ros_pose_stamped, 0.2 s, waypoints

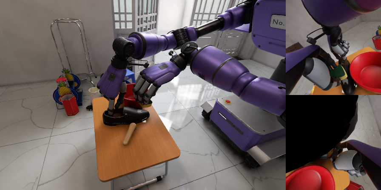R 1075 -240 363, -16 -39 -91, 72 58 -38, 0, tips 57 137 165, 50 192 212, 9 70 112, -17 66 103, -39 66 95. L 947 -138 441, 30 -4 -95, -94 -16 -29, 44, tips 26 -45 218, 37 -116 220, 7 -115 219, -22 -110 213, -48 -113 191. Camera 1161 460 902, -27 -77 -58, -95 31 3
right_pose: {position: {x: 1.0753, y: -0.2405, z: 0.3628}, orientation: {x: 0.404, y: 0.890, z: -0.214, w: 0.007}}
right_gripper: {position: 0.0000}
right_thumb: {thumb_x: 0.0574, thumb_y: 0.1367, thumb_z: 0.1654}
right_index: {index_x: 0.0504, index_y: 0.1924, index_z: 0.2121}
right_middle: {middle_x: 0.0093, middle_y: 0.0701, middle_z: 0.1119}
right_ring: {ring_x: -0.0172, ring_y: 0.0661, ring_z: 0.1028}
right_little: {little_x: -0.0385, little_y: 0.0656, little_z: 0.0954}
left_pose: {position: {x: 0.9470, y: -0.1383, z: 0.4408}, orientation: {x: -0.752, y: 0.642, z: -0.129, w: 0.081}}
left_gripper: {position: 0.0438}
left_thumb: {thumb_x: 0.0264, thumb_y: -0.0451, thumb_z: 0.2185}
left_index: {index_x: 0.0370, index_y: -0.1155, index_z: 0.2199}
left_middle: {middle_x: 0.0065, middle_y: -0.1146, middle_z: 0.2194}
left_ring: {ring_x: -0.0219, ring_y: -0.1096, ring_z: 0.2126}
left_little: {little_x: -0.0479, little_y: -0.1125, little_z: 0.1910}

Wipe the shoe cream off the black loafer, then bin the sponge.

right_pose: {position: {x: 1.0736, y: -0.2420, z: 0.3569}, orientation: {x: 0.402, y: 0.886, z: -0.231, w: 0.003}}
right_thumb: {thumb_x: 0.0573, thumb_y: 0.1366, thumb_z: 0.1654}
right_index: {index_x: 0.0512, index_y: 0.1932, index_z: 0.2120}
right_middle: {middle_x: 0.0093, middle_y: 0.0701, middle_z: 0.1113}
right_ring: {ring_x: -0.0176, ring_y: 0.0662, ring_z: 0.1031}
right_little: {little_x: -0.0381, little_y: 0.0656, little_z: 0.0957}
left_pose: {position: {x: 0.9469, y: -0.1378, z: 0.4396}, orientation: {x: -0.752, y: 0.642, z: -0.128, w: 0.081}}
left_gripper: {position: 0.0287}
left_thumb: {thumb_x: 0.0260, thumb_y: -0.0512, thumb_z: 0.2177}
left_index: {index_x: 0.0370, index_y: -0.1134, index_z: 0.2194}
left_middle: {middle_x: 0.0066, middle_y: -0.1129, middle_z: 0.2189}
left_ring: {ring_x: -0.0218, ring_y: -0.1088, ring_z: 0.2124}
